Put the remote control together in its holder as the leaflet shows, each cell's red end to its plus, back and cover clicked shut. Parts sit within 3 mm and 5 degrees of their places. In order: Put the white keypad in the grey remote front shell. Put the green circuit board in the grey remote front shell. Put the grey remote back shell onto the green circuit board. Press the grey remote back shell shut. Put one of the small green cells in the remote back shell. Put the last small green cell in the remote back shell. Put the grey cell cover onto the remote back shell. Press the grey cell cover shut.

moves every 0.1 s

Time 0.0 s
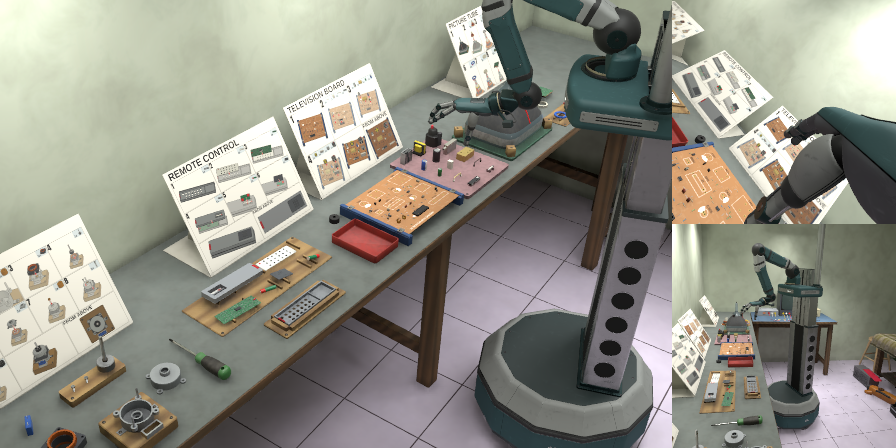C535 R580779768453588510416452526096t515488623i521606624m504606625e599663767

hold
Rm500498500
Ri498500500m500481499
Ri496500500m500456485
Ri495500500m501445462
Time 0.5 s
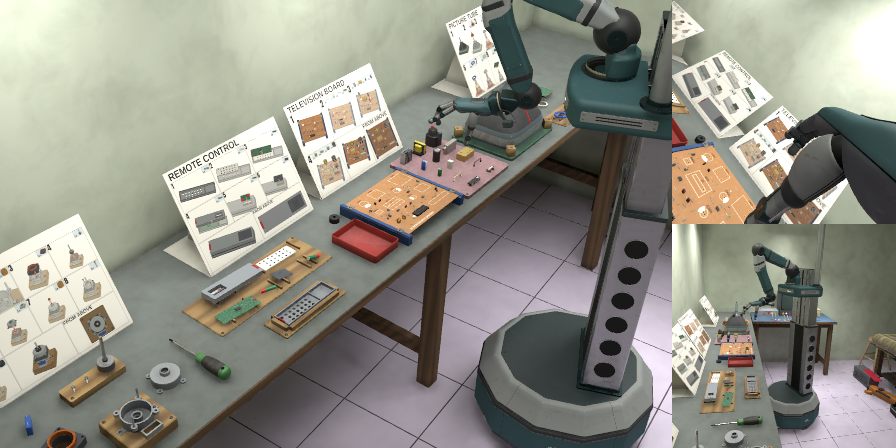C535 R579779768453588510416452526086t515488623i518605624m504572617e599663767

Rm502459456
Ri498500500m502482469
Rm501496487
Rm500499494
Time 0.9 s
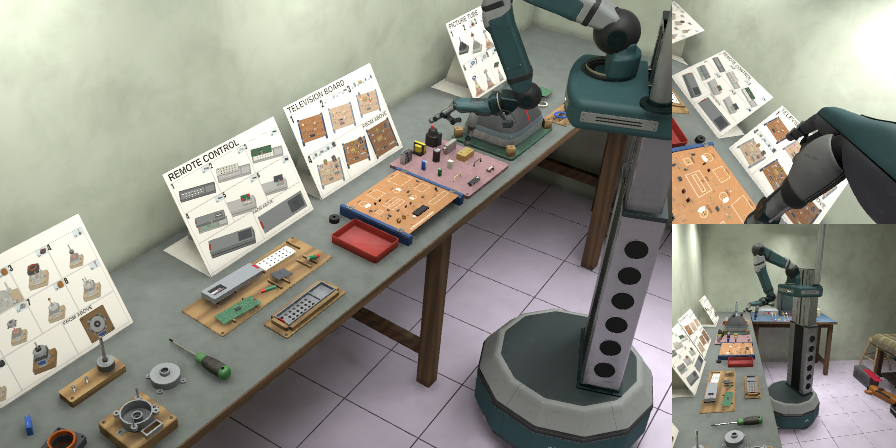C535 R579779768453588510416452526071t515488623i516605624m506544578e599663767

Rm500500495
Rm500500497 B500500502
B500500508
B499500518
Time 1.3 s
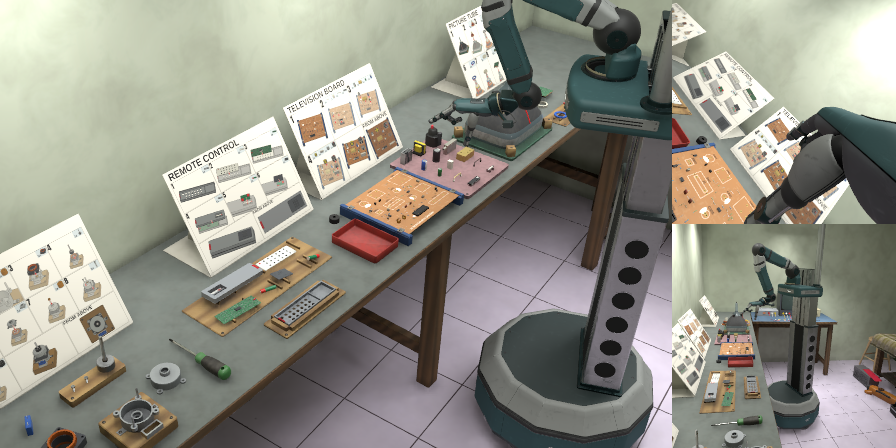C535 R579779766453588509416452525072t515488623i516605624m506543575e599663766

B499500527
B499500536
R500500499 B498500544
B498500552
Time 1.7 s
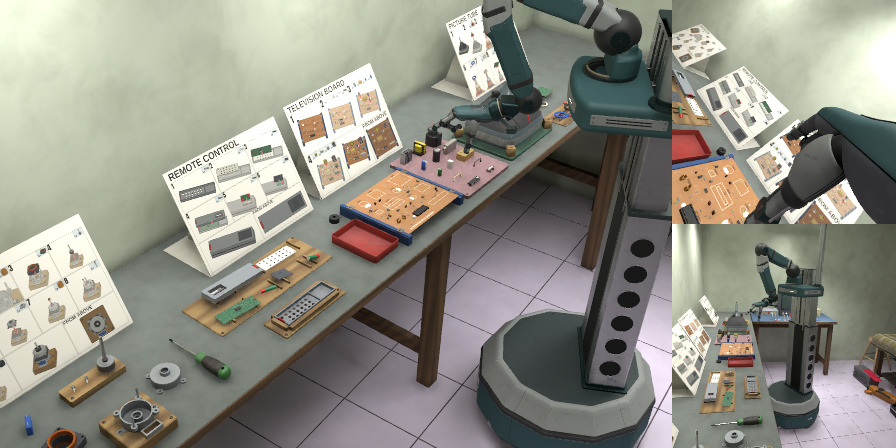C535 R578779753452588504413452515072t515488623i516605624m506543575e598663757

B498500558
B498500564
B497500570
B497500575
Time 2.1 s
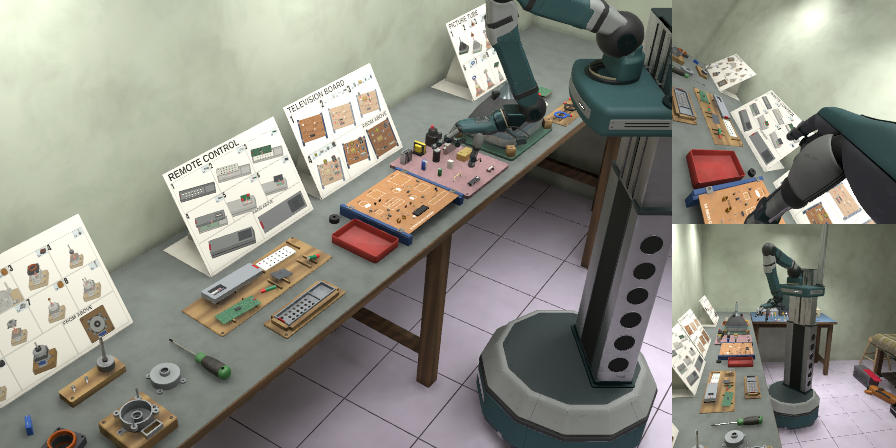C535 R579779731453588494412452498072t515488623i516605624m506543575e598663739

B497500579
R500500499 B497500581
B497500584
R500500500500500500500 B497500585
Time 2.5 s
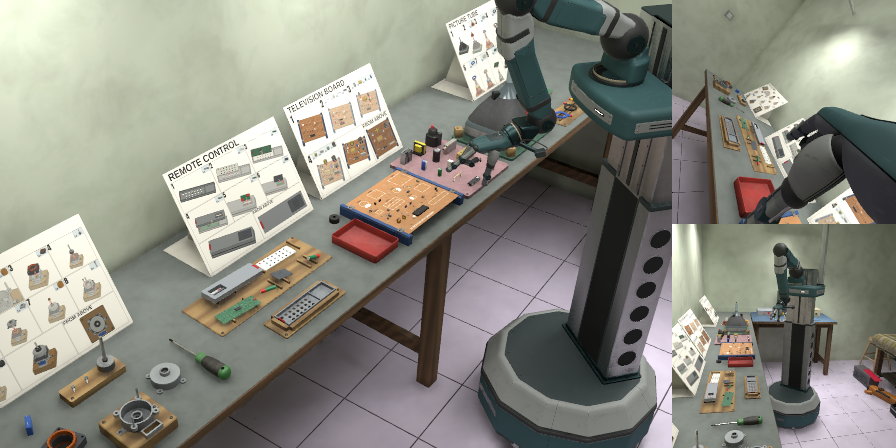C535 R586779705455588483415452477072t515488623i516605624m506543575e602663717

R501499500 B497500585
B497500584
R500500500 B497500583
B496500580
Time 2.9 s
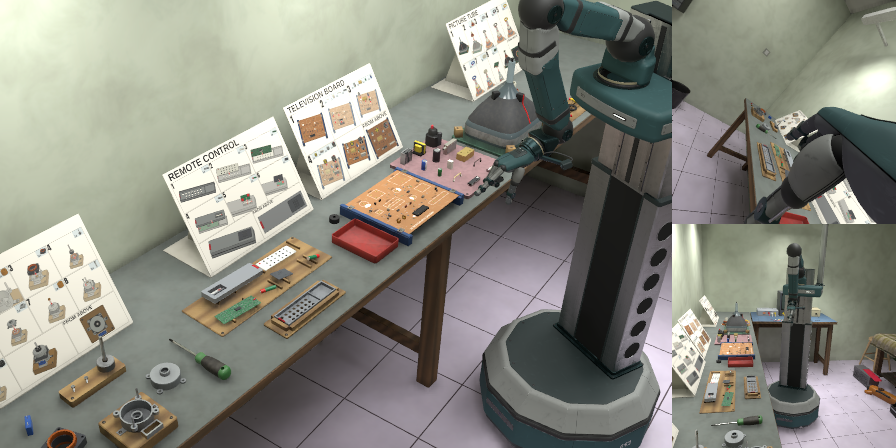C535 R599779680461588473423452457072t515488623i516605624m506543575e612663697

B497500576
B497500572
B498500567
B497500560
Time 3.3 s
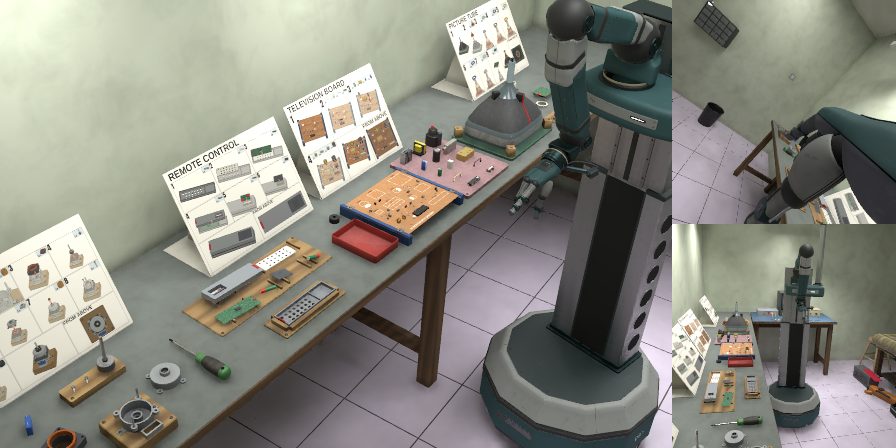C535 R615779663467588465434452442072t515488623i516605624m506543575e625663681

B498500553
B498500545
B499500537
R499500500 B499500529
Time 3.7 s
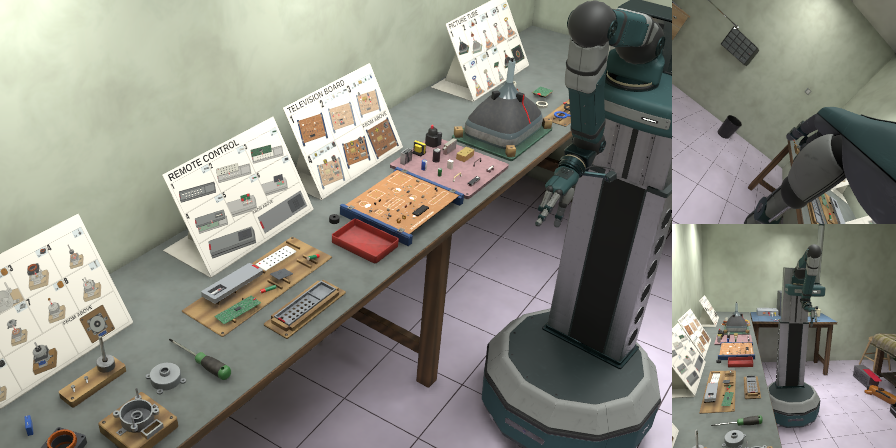C535 R626779654472588461441452434072t515488623i516605624m506543575e635663673

B499500520
B499500511
R499500501 B501500504
B505500500
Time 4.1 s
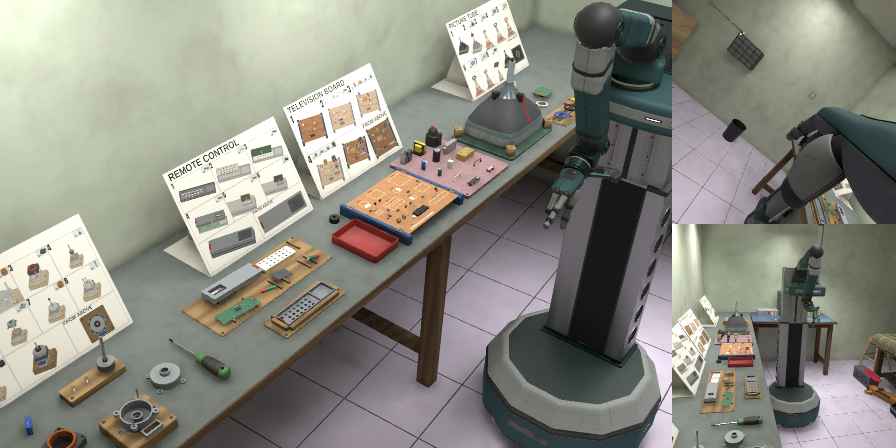C535 R629779652473588461443452433072t515488623i516605624m506543575e638663670

B511500499
B518500499
B524500499
B530500499
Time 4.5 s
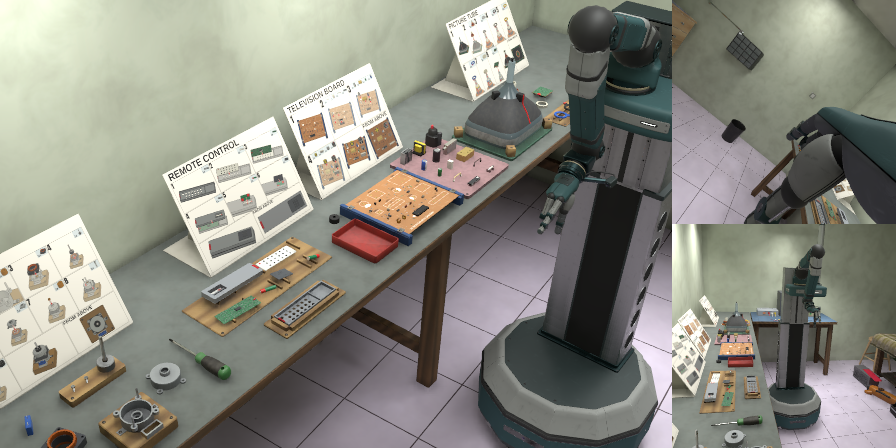C535 R623779646473588461443452433072t515488623i516605624m506543575e633663665

B536500499
B542500499
B547500499
B552500499
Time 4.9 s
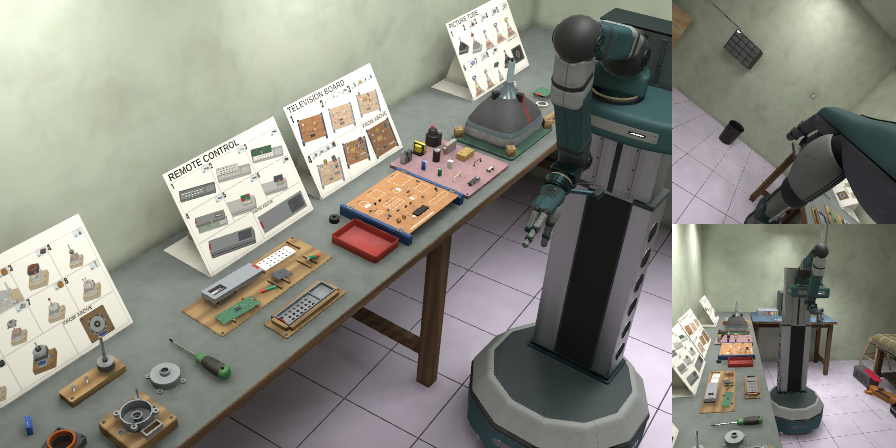C535 R612779632473588461443452433072t515488623i516605624m506543575e622663652

B557500499
B561500499
B565500499
B568500499
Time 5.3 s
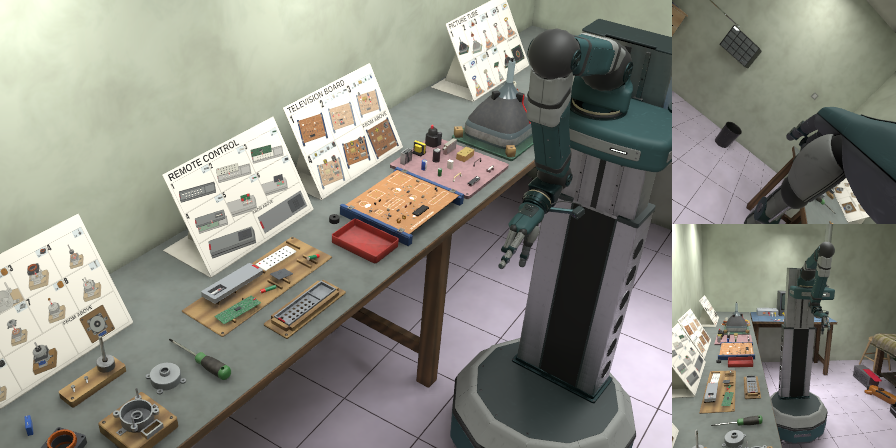C535 R595779612472588461443452433072t515488623i516605624m506543575e606663633

R500500500 B570500500
B573500500
B574500500
B575500499
